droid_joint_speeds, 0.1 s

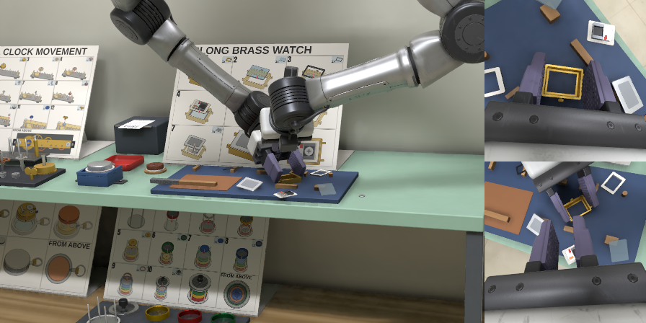R joints 14 44 -103 120 127 68 95, 193 -116 969, 75 33 -57, 40 -92 0, 21. L joints 48 3 -118 63 135 -41 68, 266 -103 884, -58 -57 -59, -70 71 0, 45. Torso joints 613. Base. Camera -1285 -562 1331, 91 33 -25, 33 -94 -5

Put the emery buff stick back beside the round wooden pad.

[0.00, 0.00, 0.00, 0.00, 0.00, 0.00, 0.00, 0.78, 0.00, 0.00, 0.00, 0.00, 0.00, 0.00, 0.00, 0.36, 0.000, 0.000, 0.000, 0.00]
